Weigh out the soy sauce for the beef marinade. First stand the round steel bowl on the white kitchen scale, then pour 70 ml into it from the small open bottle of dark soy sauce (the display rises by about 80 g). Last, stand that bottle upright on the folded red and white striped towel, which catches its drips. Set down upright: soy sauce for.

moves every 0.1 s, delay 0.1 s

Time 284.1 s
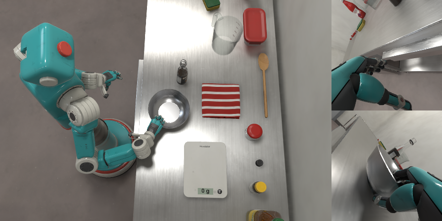C573 R490807334522589541542454578018t510517582i514544583m503547583r492546580l482548572e426786294 L445803376500600500425500433064t510508581i514431582m503430583r492430580l481431568e393796388

Rt500504500i500494500m500495500r500495500l500495500
Rt500505500i500494500m500495500r500495500l500495500
Rt500505500i500494500m500495500r500495500l500495500
Rt500505500i500494499m500495500r500495500l500495500
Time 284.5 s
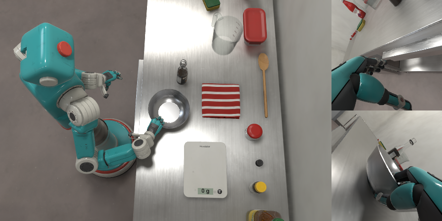C573 R490807334522589541542454578007t510522582i514537583m503541583r492540580l482542572e426786294 L445803376500600500425500433064t510508581i514431582m503430583r492430580l481431568e393796388

Rt500505500m500495500r500495500l500494500
Rt500500499i500497499m500495500r500495500l500494500
Rm500495500
Rt500509497i499495498m500499499r500495500l501495500
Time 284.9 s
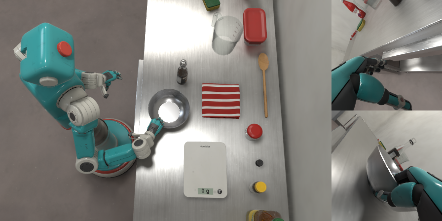C573 R490807334522589541542454578002t510523583i514535583m503535583r492534581l481535572e426786294 L445803376500600500425500433064t510508581i514431582m503430583r492430580l481431568e393796388

Rt501516494i499492496m500499498
Rt502522491i499489495m500498497
Rt502519492m500498498l501498499
Ri499488495r501496498
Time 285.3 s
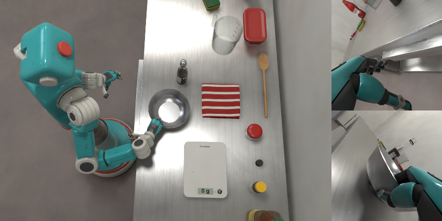C573 R490807334522589541541454578000t511526582i512535583m503534581r492531581l482532573e426786294 L445803376500600500425500433064t510508581i514431582m503430583r492430580l481431568e393796388

Rt501517493i501486494
Rl499499500
Rt498517492m500499500r500498499l498500500
hold
R499496500
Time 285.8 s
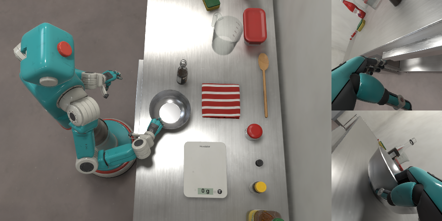C573 R490807334522589541542454578000t512526582i514535583m503533581r492529580l482531572e426786294 L445803376500600500425500433064t510508581i514431582m503430583r492430580l481431568e393796388

R500487498
R503477494501502500500l501499500
R508469485501504499500
R514467476501507498500
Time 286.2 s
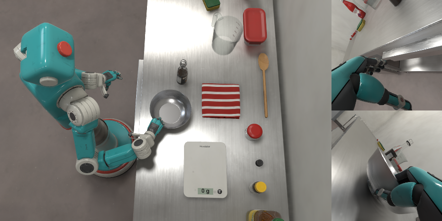C573 R491802333522588541542453578000t512526582i514535583m503533581r491529580l481532572e426785292 L445803376500600500425500433064t510508581i514431582m503430583r492430580l481431568e393796388

R520477467502511498500
R525489460503515497500
R527496457503517497500
R527498457503517497500t497517492l500499500
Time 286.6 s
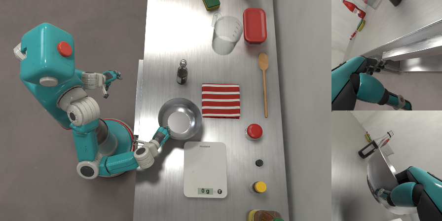C573 R499793320530587539552450570000t512526582i514535583m503533581r491529580l482531572e430782289 L445803376500600500425500433064t510508581i514431582m503430583r492430580l481431568e393796388

R527498457503517496500
R527499458503516496500
R526502459503515497500
R524505462502513498500
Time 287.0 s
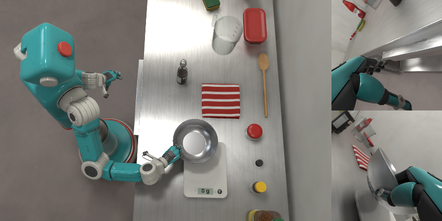C573 R511792302543584534565445553000t511526582i514535583m503533581r491529580l482531573e435782289 L445803376500600500425500433064t510508581i514431582m503430583r492430580l481431568e393796388

R519509470501508498500
R512511480500504499500
R505507490
hold
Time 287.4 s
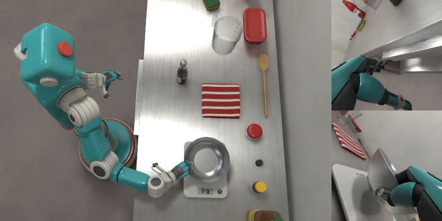C573 R520796289548582531570443543000t511526582i514535583m503533581r491529580l482531573e443781289 L445803376500600500425500433064t510508581i514431582m503430583r492430580l481431568e393796389

hold
R498504501
R499510501500500499500t496517492l500500499
R499512501
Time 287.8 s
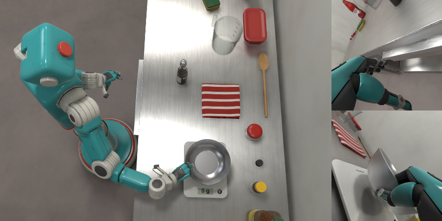C573 R520798288548582530570443543000t511526582i514535583m503533581r491529580l482531573e444781289 L445803376500600500425500433064t510508581i514431582m503430583r492430580l481431568e393796389

R499510500t497513495i499489496r501499499l499500500
R498506500t499505499i500496499r500499500
Rt501499500i501501500m500501500r500501500l501499500
Rt501498499i501504500m500504500r499504500l500502500
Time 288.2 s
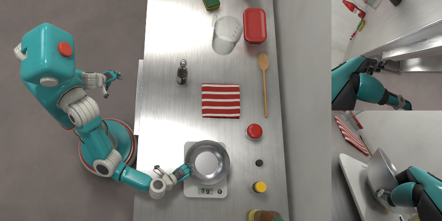C573 R520802288549582530570443543000t510525583i512535583m503533581r492530580l481532573e445782291 L445803376500600500425500433064t510508581i514431582m503430583r492430580l481431568e393796389

Rt501497499i500506500m500506500r500506500l500505500
Rt500488499i500514499m500513501r500517500l501521499
Rt499487499i501518497m500512501r500514500l500518500
Rt499492500i501515497m500509501r500510500l501513499
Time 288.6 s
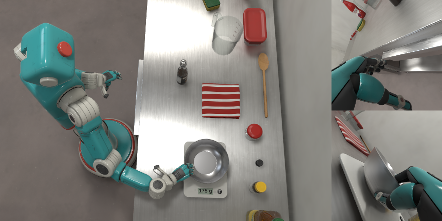C573 R520802288549582530570443543010t511520582i513540584m503539581r491536581l481537573e445782291 L445803376500600500425500433064t510508581i514431582m503430583r492430580l481431568e393796388

Rt499498500i501505499r501506500
Ri500498501
hold
Rt500501500
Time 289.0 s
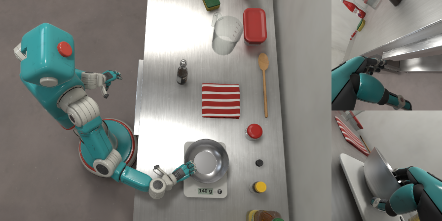C573 R520802288549582530569443543028t510512582i514552582m503548582r492548580l482550572e445782291 L445803376500600500425500433064t510508581i514431582m503430583r492430580l481431568e393796388

hold
hold
R495487498t500498500i500501500m500503500r500502500l500502500
R490475496t500495500i500505500m500506500r500506500l500504500
R486465496501500501500
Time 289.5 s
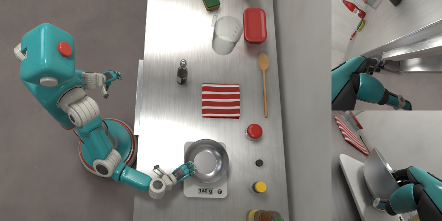C573 R520801288549582530570443543027t510513582i514549583m502549582r492549581l482551572e444781290 L445803376500600500425500433064t510508581i514431582m503430583r492430580l481431568e393796388

R486463500504500503500t500495500i500505500m500505500r500505500l500505500
R490475513509500506500
R496491527514500509500t500496500i500503500m500503500r500503500l500504500
R499500535517500511500
